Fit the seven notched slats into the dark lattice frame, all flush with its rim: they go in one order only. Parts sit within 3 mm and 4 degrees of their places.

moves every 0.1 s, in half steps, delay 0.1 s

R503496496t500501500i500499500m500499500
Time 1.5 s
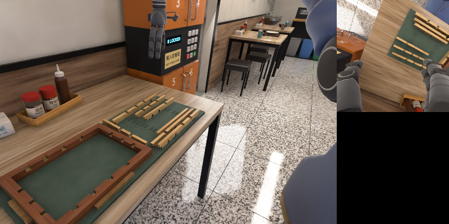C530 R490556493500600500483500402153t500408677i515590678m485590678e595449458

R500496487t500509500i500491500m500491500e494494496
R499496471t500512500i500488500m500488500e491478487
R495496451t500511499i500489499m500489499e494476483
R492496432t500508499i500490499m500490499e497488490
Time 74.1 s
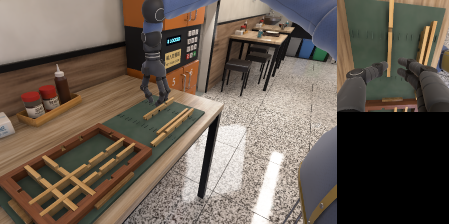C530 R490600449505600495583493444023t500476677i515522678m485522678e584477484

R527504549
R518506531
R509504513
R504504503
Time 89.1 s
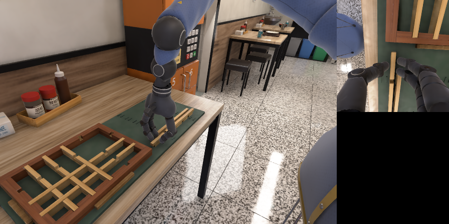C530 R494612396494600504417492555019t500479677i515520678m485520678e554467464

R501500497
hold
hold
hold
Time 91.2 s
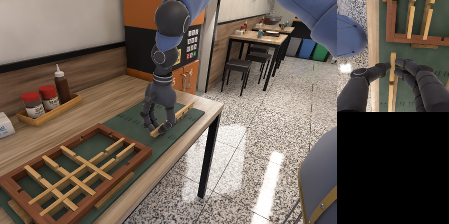C530 R493601395493600504417491556006t500485676i515513678m485513677e559461464

R416486507500550500500e454502472
R393494514502566499500e436516467
R386496522502576499500e434522466
R391498528501580502500e440526470
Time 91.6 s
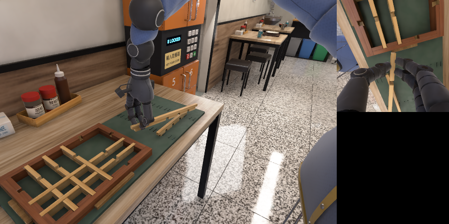C530 R475599398496600506444492583006t500485676i515513678m485513677e551460458

R403496534502582504500
R415496536502582504500
R427496537503580501500
R439496538503580501500
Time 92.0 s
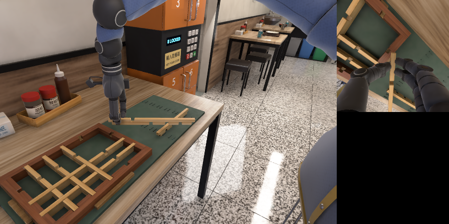C530 R455599405500600507501493600006t500485676i515513678m485513677e540466453

R453498535503578501500
R464496532502580504500e481530498
R477496525501580502500
R485496519503580501500
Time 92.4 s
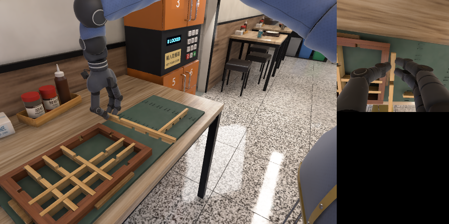C530 R445599413504600507556492583006t500485676i515513678m485513677e535472452

R494498510503578501500e491522505
R502498499503580501500e496500497
R508496489501580502500
R513496478500580500500e500518509
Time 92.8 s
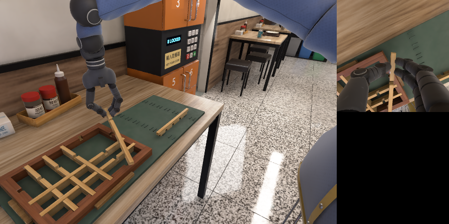C530 R444599415507600504592492539006t500485676i515513678m485513677e534475452

R515498468500578500500e500510504
R513498455500576500500e495498496
R509496444500572500500e492508497
R503496440500564500500e488520499
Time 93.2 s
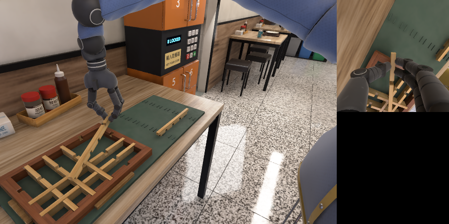C530 R447599407508600500598492484006t500485676i515513678m485513677e534476453

R499500445500552500500e485526497
R495500451500540500500e484512490
R493500461500528500500e485496483
R493502472498518501500e486490482
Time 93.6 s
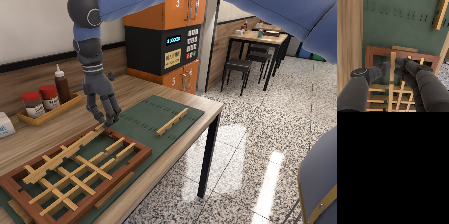C530 R447599396507600497587493450006t500485676i515513678m485513677e531478452

R495510485498508501500e490500489
R496512493
R498512496500500500500
R501512497
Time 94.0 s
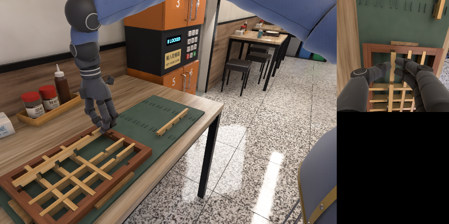C530 R445601394507600496584492446006t500485676i515513678m485513677e529477449

R501510497
R502508499
hold
R501500497
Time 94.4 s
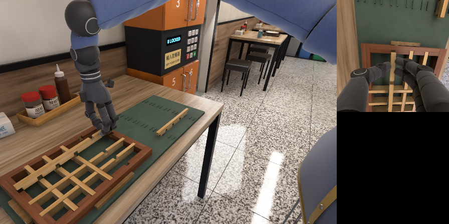C530 R445604394507600497584492446006t500485676i515513678m485513677e529478449

R501498497
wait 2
R501498497498502501500
hold
R502498499
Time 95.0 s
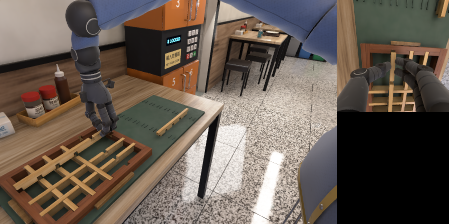C530 R445604394507600496583492445006t500485676i515513678m485513677e529479449

R502498499
R503500501498502501500
R505502502496502502500
R505506502
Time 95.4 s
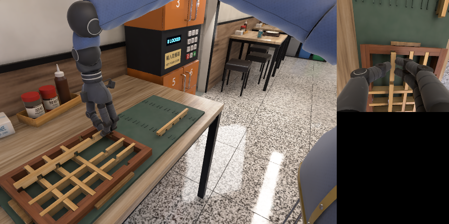C530 R446605394506600495583492444006t500485676i515513678m485513677e529479450

R503508501
R501508497502502499500
R501504497505502497500
R501500497507500496500
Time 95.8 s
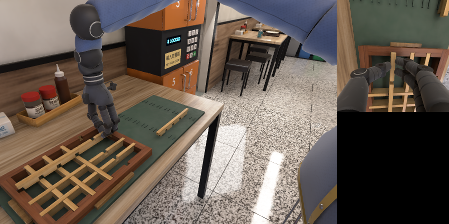C530 R446607395506600495582492444006t500485676i515513678m485513677e530481451

R498498496505500497500
R500498496504500498500
R499498494
R498498492
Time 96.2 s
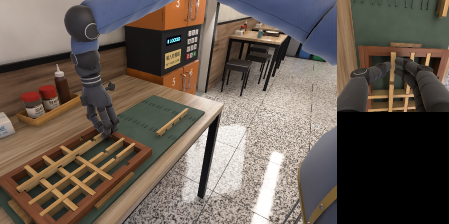C530 R446607394508600498582492444006t500485676i515513678m485513677e527480448

R496502493
R499512494498500501500
R501520497496500505500i500480491m500479490
R503520501494500505500
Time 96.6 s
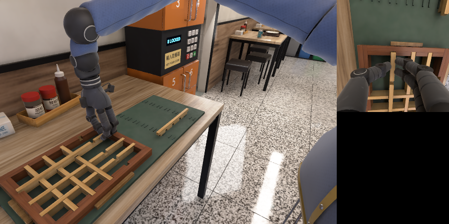C530 R445609394508600498582492444006t500485676i515513678m485513677e526481448

R505512504
R505508502496500502500
R504506498
R502504499
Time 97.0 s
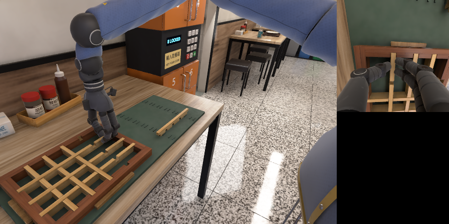C530 R446612394506600494583492444006t500485676i515513678m485513677e528484451

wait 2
R502500499t500520491i500484494m500484493
Rt500507497i500495498m500494498
Rt500499500i500501500m500501500
R502498499t500498500i500502500m500502500
R502490499t500497500i500503500m500503500e502494499
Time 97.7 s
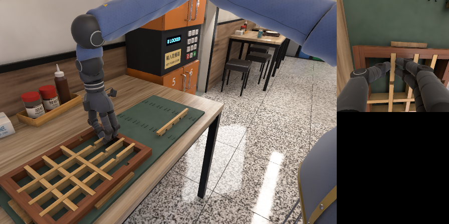C530 R446613394506600494582492444008t500484676i515514678m485514678e528485452

R502480499t500496500i500504500m500504500e504488498
R502462499t500494500i500507500m500505500e506482499
R505448502t500496500i500508500m500505500e514472502
R522446511i500505500
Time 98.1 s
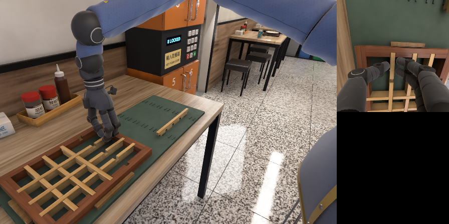C530 R446609394506600494582492444018t500479676i515519678m485519678e530482452

R545454527i500501500
R576472549
R600488564
R610496572e597500572
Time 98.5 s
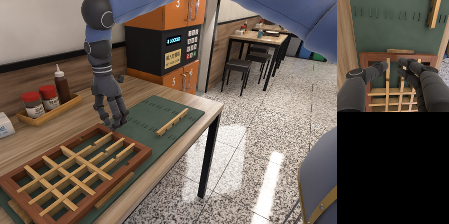C530 R454600400505600494582493444023t500477676i515523678m485522678e540477458

R611496574e601498566
R612498571e607502565
R612498571e612508562
R613498573e614512556
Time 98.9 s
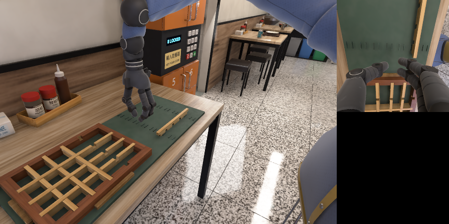C530 R477600416505600494583493444023t500477676i515522678m485522678e562476473

R613498573
R613498573501498497500
R607498569e616520538
R597500563
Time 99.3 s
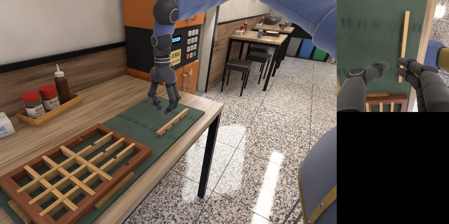C530 R501600432505600494583493444023t500477676i515522678m485522678e588479485

R581502553
R560506539
R539508523
R519508511
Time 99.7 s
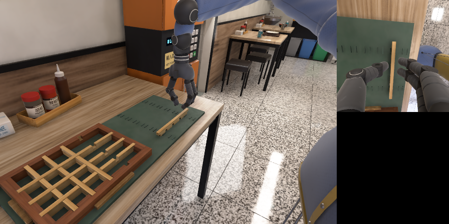C530 R518601444505600494583493445023t500477676i515522678m485522678e609484491

R506504504
R502502499
R501500497502500499500
hold
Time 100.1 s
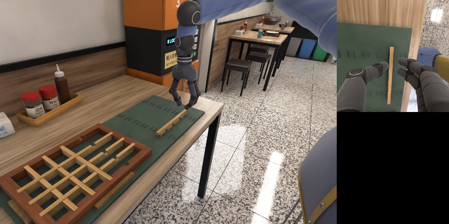C530 R521603446506600495583492445023t500477676i515522678m485522678e611486492

hold
R500512500
R501526502e491508500
R502540504502500499500e487512502
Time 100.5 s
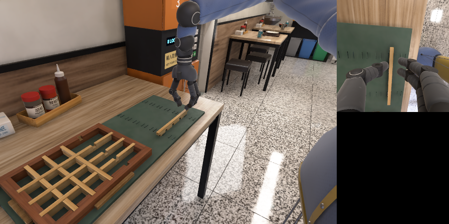C530 R521604446506600495583492445023t500477676i515522678m485522678e610486492

R499542503
R500532500
R502516499
hold
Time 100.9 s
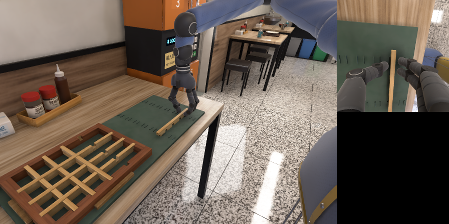C530 R521613447507600496583492445023t500477676i515522678m485522678e607488492

hold
hold
hold
Rt500504500i500495500m500496500
hold
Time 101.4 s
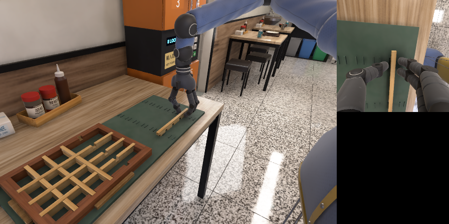C530 R521613447507600496583492445023t500477676i515522678m485522678e607489492

Ri500495500m500496500
Rt500504500i500495500m500496500
Ri500495500m500496500
Rt500504500i500495500m500496500
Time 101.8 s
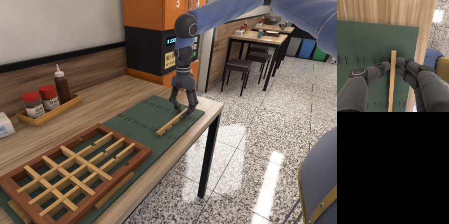C530 R521613447507600496583492445012t500482676i515516678m485517678e608489492

Rt500499500i500500499m500496500
Rt500501500i500499500m500499500
R501498497t500511496i500491497m500493497
Rt500521490i500483493m500485493
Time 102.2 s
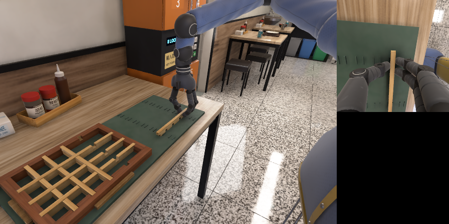C530 R521613447507600496583492445010t500483676i515515678m485515678e608489492

Rt500527486i500478490m500479490
hold
R501494497i500478490
R501488497
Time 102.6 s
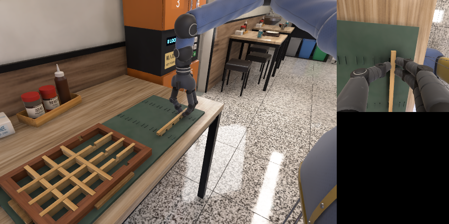C530 R521613447507600496583492445006t500485675i515513678m485514677e607489492

R501474497
R501456497
R501444497
R498440496500498500500e512474494
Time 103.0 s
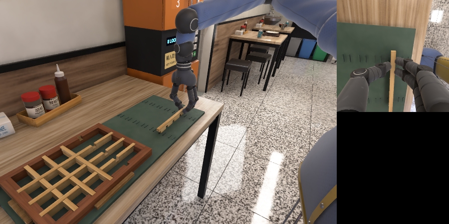C530 R521607447506600496583493445006t500485675i515513678m485514677e609487492

R482450491499490498500
R454466481499476498500
R418482467502458499500
R391492452502444499500
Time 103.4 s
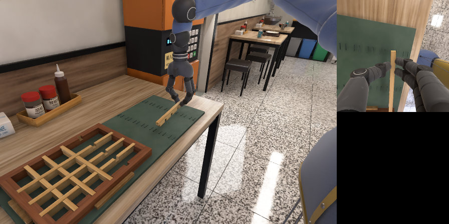C530 R514599445507600496589492455006t500485675i515513678m485514677e605481490

R374496443500436500500e356466450
R371496436500432500500e357468440
R370496429499432503500e360474432
R369496423499432503500e363480424
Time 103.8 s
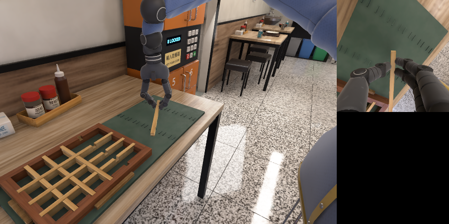C530 R488599433509600501600491500006t500485675i515513678m485514677e576473479

R369496419499432503500e369484419
R371496413501432502500e374488411
R369494405499432503500e375492400
R374496402499436503500e385494397
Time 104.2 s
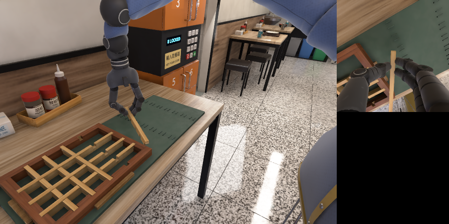C530 R461599415508600504588491547006t500485675i515513678m485514677e547469460

R384496404499442503500e398496397
R403496415499452503500
R422496430500464504500
R445500449500476504500
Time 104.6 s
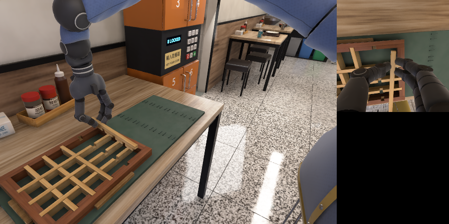C530 R438599396506600506563491577006t500485675i515513678m485514677e525467438

R465506466499486503500
R479510481501492502500
R491512491
R496510497
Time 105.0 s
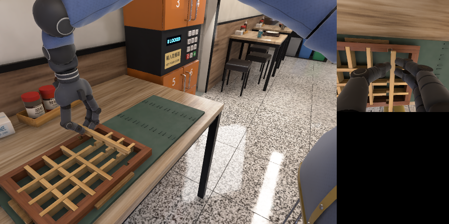C530 R431601390505600507555491583006t500485675i515513678m485514677e518469429

R501510497
R501510497
R501508497
R501504497
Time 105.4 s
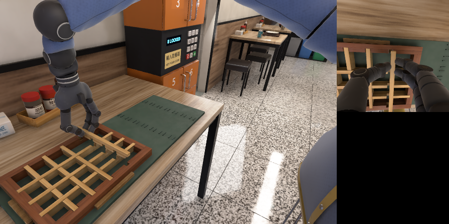C530 R431603390504600507555492583006t500485675i515513678m485514677e517470429

hold
hold
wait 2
R502498499
hold
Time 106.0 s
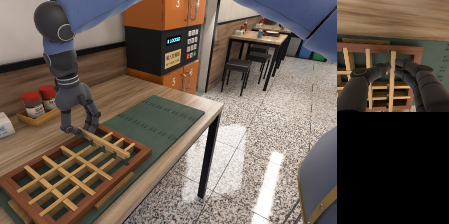C530 R431604390504600507555492583006t500485675i515513678m485514677e517471429

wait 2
R499498498
hold
R500500496500502500500
R499500494498502501500
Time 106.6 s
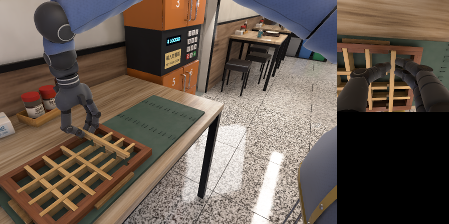C530 R431604390504600507555492583006t500485675i515513678m485514677e517471430

R499502494
R500502496
R499504494500502500500
R500506496501502502500
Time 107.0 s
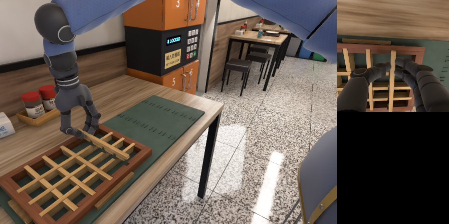C530 R430605389504600506556493583006t500485675i515513678m485514677e517472430

R500508496502500504500
R501508497504500507500
R503506496505500506500
R504504498505500504500
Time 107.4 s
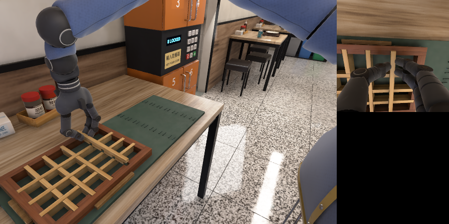C530 R430607389501600508557493582006t500485675i515513678m485514677e516473430

R504500495
R506498495501500502500
R506500495
R506500495
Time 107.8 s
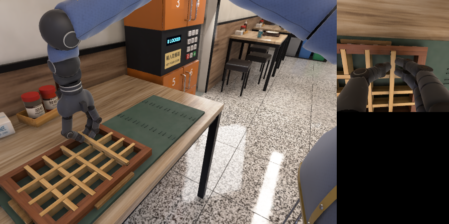C530 R431608388499600509557493582006t500485675i515513678m485513677e517473431

R504506495499500498500
R501512497498500496500
R498514501497500495500
R496512502497500495500
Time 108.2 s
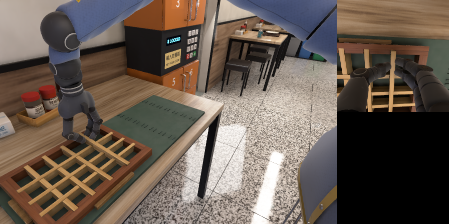C530 R431610388500600509557493582006t500485675i515513678m485513677e516474431

R496510502498500496500
R498508501498500496500
hold
hold
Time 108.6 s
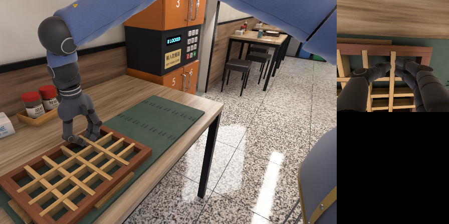C530 R431612388503600507556492582006t500485675i515513678m485513677e515477430

hold
R500500500t500519491i500483492m500485493
Rt500507497i500494498m500495498
Rt500499500i500501500m500501500
R499496498t500498500i500502500m500502500
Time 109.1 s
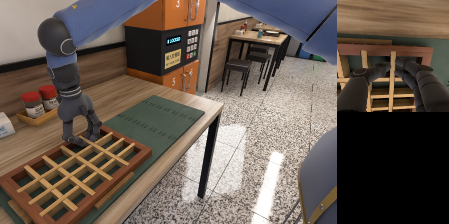C530 R431613388504600507556492582007t500485676i515513678m485514677e515477430

R499490498t500497500i500503500m500503500
R499480498t500497500i500504500m500504500
R501462497t500495500i500506500m500505500
R504446494e511470495
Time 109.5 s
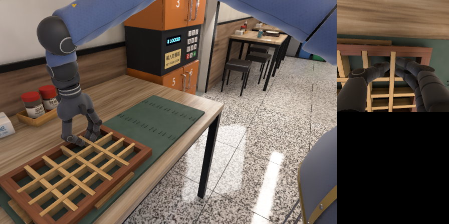C530 R430611389504600507556492582014t500481676i515517678m485517678e515476430

R503434480m500503500e509462487
R503430462500500500500i500502500e505464479
R505436444e499468471
R507444434
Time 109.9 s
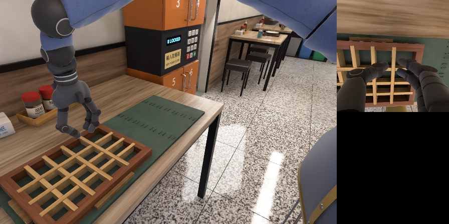C530 R431599385503600507556493582022t500477676i515521678m485521678e517468428

R507448429
R506452432t500499501
R506458441
R505466453
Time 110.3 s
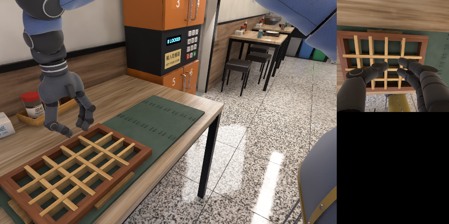C530 R432588371503600507556493582023t500477676i515522678m485522678e517462421

R502478470
R502488481
hold
hold
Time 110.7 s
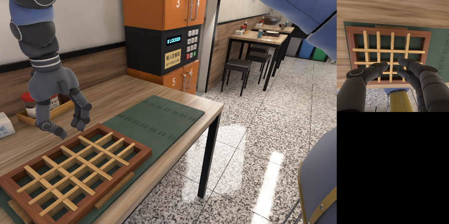C530 R433584365503600507556493582024t500476677i515522678m485522678e516459418

hold
R506492495t500492500i500509500m500509501
R514484493t500484500i500517500m500517501
R525470487t500477500i500523500m500524500
